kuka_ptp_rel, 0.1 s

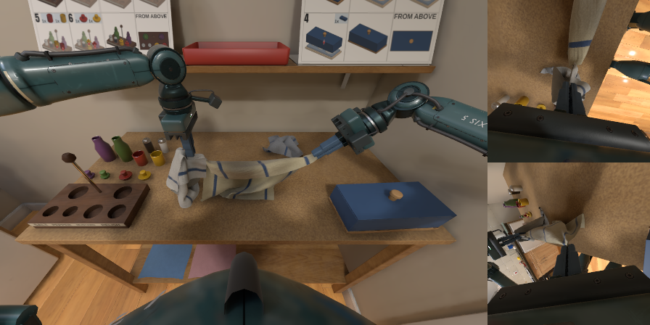R joints 86 63 -80 96 -53 72 -151, 471 -206 230, 1 71 -71, 0 -71 -71, 2. L joints 109 36 -99 96 105 -91 -32, 472 149 236, 1 0 -100, -100 1 -1, 3. Torso joints 335. Base. Head 0 41. Camera 114 1 511, 75 0 -66, 0 -100 0

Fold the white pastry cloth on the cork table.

R: PTP_REL {A1 -0.05, A2 0.15, A3 0.09, A4 -0.25, A5 0.07, A6 0.30, A7 -0.29}
R: GRIP(2.0)
L: PTP_REL {A1 -0.03, A2 0.07, A3 0.00, A4 -0.01, A5 -0.01, A6 0.02, A7 -0.07}
L: GRIP(0.0)
